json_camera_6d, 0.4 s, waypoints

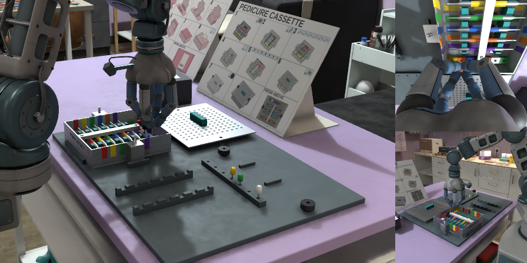R -103 -27 1245, 0 92 40, 25 -38 89, 5, tips 0 -12 156, 12 0 157, 0 12 157, -12 0 157. Base. Camera 544, 2 -92 -39
{"arm": {"position": [-0.103, -0.027, 1.245], "rotation": [-0.969, -0.100, 0.225, 0.246, -0.382, 0.891], "gripper": 0.005, "thumb": [0.000, -0.012, 0.156], "index": [0.012, 0.000, 0.157], "middle": [0.000, 0.012, 0.157], "ring": [-0.012, 0.000, 0.157]}, "base": [0.000, 0.000, 0.000]}

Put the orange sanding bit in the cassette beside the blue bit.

{"arm": {"position": [-0.103, -0.016, 1.251], "rotation": [-0.969, -0.100, 0.224, 0.246, -0.383, 0.891], "gripper": 0.000, "thumb": [0.000, -0.006, 0.153], "index": [0.000, 0.000, 0.149], "middle": [0.000, -0.001, 0.150], "ring": [0.001, 0.000, 0.150]}, "base": [0.000, 0.000, 0.000]}
